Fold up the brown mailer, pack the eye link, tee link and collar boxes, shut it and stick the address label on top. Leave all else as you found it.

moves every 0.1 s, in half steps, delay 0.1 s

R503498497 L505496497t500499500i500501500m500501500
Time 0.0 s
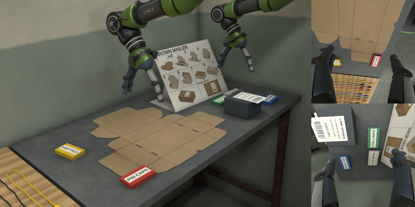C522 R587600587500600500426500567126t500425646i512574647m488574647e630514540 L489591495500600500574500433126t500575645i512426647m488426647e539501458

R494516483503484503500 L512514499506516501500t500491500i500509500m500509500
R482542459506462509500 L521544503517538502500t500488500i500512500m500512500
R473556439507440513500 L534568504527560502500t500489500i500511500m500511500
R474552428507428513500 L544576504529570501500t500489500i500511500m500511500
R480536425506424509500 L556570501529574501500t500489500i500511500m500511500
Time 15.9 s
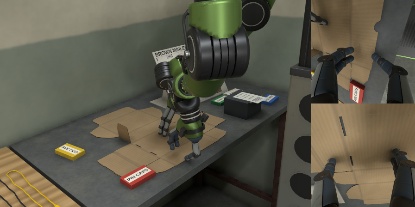C522 R517639529493600506427499431126t500424645i512575646m488574646e575532497 L518636476478591536562542433042t500529645i512471647m488471647e529536394

Ri500484505 L489504513
Lt500502501
Ri500483505
Ri500483506 L492508508
Lt500499501
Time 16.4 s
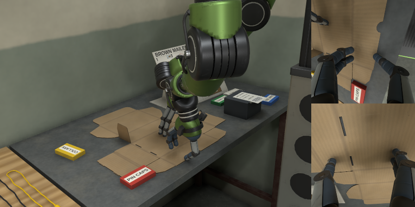C522 R517639529493600506427499431126t500424645i512575646m488574646e575532497 L517636477478591536562541433045t500533645i512471647m488471647e529536395

hold
Lt500498501
Rt500511504 L492506508
Ri500482505 L492506510
L492504510t500497501
L492502510
L492500510t500496500
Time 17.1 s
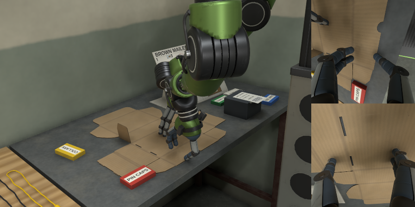C522 R517639529493600506427499431126t500425645i512575646m488574646e575532497 L517636477479591535562541433046t500533646i512471647m488471647e529536395

L492496508505500503500t500495500
L494492508505500505500
Rt500512504 L494486508505500505500t500493499
L496480507505500505500
Ri500481505 L496478507505500505500t500491498
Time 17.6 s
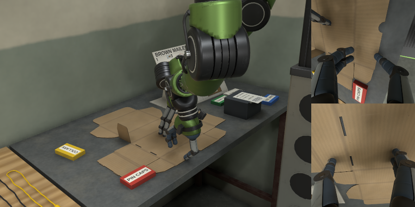C522 R517639529493600506427499431126t500425645i512575646m488574646e575532497 L516634477477590537562543434048t500535647i512471647m488471647e529536393

Ri500481506 Lt500490498
Rt500512505 L496490507t500489498
hold
Ri500480506 Lt500489498
Lt500489498
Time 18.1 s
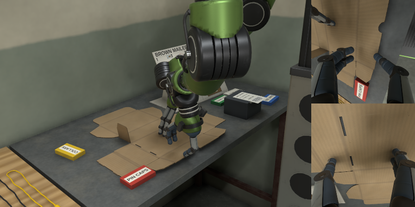C522 R517639529493600506427499432126t500425646i512575646m488574646e575532497 L516632477476589538561544434046t500534646i512471647m488471647e529535392

L494496510502500501500t500488497
Rt500512504 L491488513505500503500
L487480515507502504500t500488497
L490478511506502507500t500501500
L490476509508500506500t500507502
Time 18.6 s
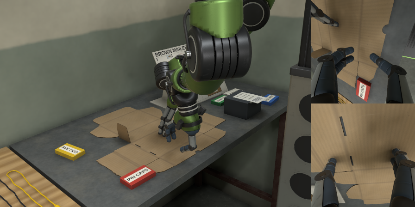C522 R517639529493600506427499432126t500425646i512575646m488574646e575532497 L515629479474588541560547435035t500523643i512471647m488471647e529535391

L488474511506500507500t500508502
Ri500479506 L487472513505500505500
L484472518505500505500
L481472523
L476474527
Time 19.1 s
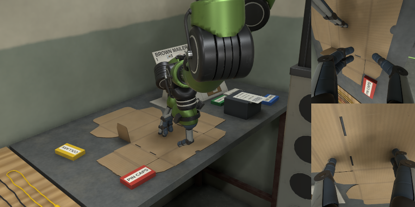C522 R517639529493600506427499432126t500425646i512575646m488574646e575532497 L512624481471585544558552437043t500530645i512471647m488471647e530535389

L475478531
L473484531
L471488534
Ri500478506 L469494534
L470498536
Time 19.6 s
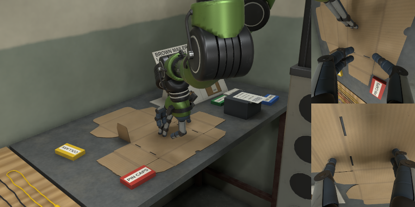C522 R517639529493600506427499432126t500425646i512575646m488574646e575532497 L507620488471585545558553438043t500531645i512471647m488471647e530536395

L469506534502500501500
L469512534503500505500
L472516529508500508500
L476520528511500510500
L482526521511500510500
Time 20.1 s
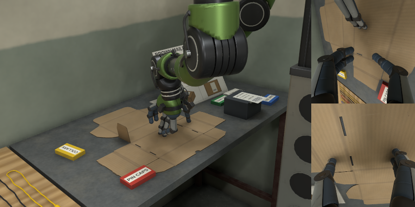C522 R517639529493600506427499432126t500425645i512575646m488574646e575532497 L500621495468582547556556439043t500531645i512471647m488471647e529537401

L485526516508500508500
L492518510
Ri500477506
hold
L500494500
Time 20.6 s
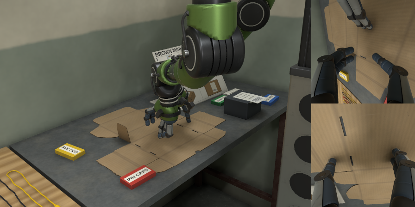C522 R517639529493600506427499432126t500425645i512574646m488574646e575532497 L498625497465579551553561442043t500531645i512471647m488471647e529537403

Rt500513504 L500474500
L500454500
L498440500
L499440488
L503452446501500498500
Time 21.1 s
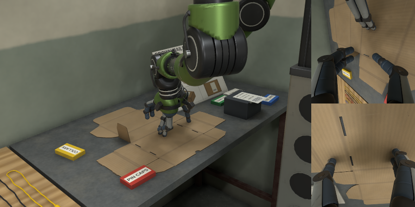C522 R517639529493600505427499432126t500425645i512575646m488574646e575532497 L498616497465579551553561442043t500531645i512471647m488471647e530537399

L505468402501502496500
L503488376503502497500
Ri500476507 L499502377506504499500
Rt500513505 L499516393508502500500
L498528414509502502500
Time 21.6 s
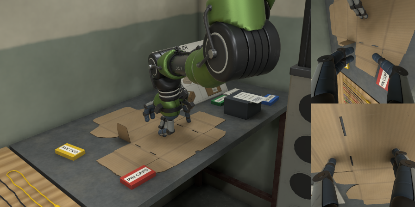C522 R517639529493600506427499432126t500425645i512574647m488574646e575532497 L498613474468578554554562443043t500531645i512471647m488471647e540531380

L495540435507500504500
L489550453508500508500
L478554468511502510500
Ri500476506 L472550480511502512500
L479532489
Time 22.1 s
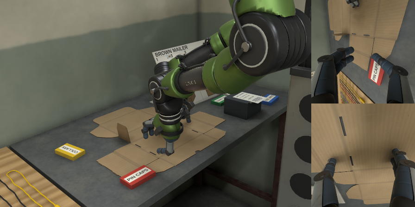C522 R517639529493600506427499432126t500425645i512574647m488574646e575532497 L495623463464571560549570448043t500531645i512471647m488471647e549528378

L489516497
hold
Rt500514505
hold
L498500499493500498500t500506500i500494500m500494500
L491496490475500490500t500514500i500486500m500486500
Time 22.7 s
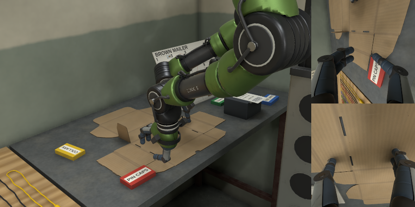C522 R517639529493600505427499432126t500424645i512574647m488574646e575532497 L494625463463571560548570447045t500532645i512470647m488470647e550529379

L485494479456500480500t500517500i500482500m500482500
L474500471442498473500t500513500
L465508467437496470500
L461516466435492470500
L459520469435490470500i500499500m500499500
